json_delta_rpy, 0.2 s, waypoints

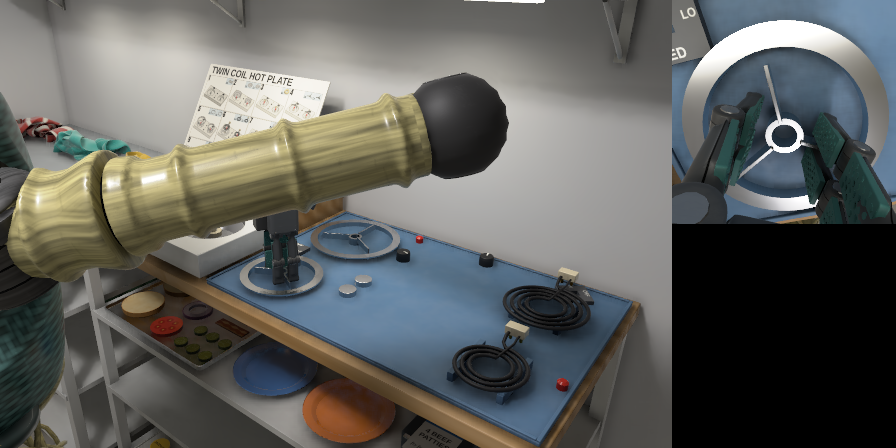R 575 -153 891, 0 0 -100, -50 -87 0, 46. Base. Camera -146 -884 1444, 71 58 -41, 63 -77 0

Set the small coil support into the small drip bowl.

{"arm": {"position": {"x": -0.2, "y": -0.1, "z": -0.3}, "rotation": {"roll": 0.0, "pitch": 0.0, "yaw": -0.4}, "grip": 0.06}, "base": {"forward": 0.1, "left": 0.0, "turn_left": 0.0}}
